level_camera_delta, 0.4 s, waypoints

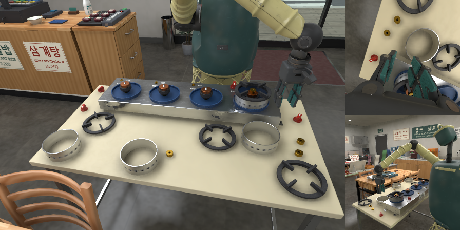R 389 489 673, -1 100 1, -100 -1 5, 40. Base. Camera 665, -4 62 78, 100 6 0

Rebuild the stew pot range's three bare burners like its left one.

R568543453499495500500 B500500500
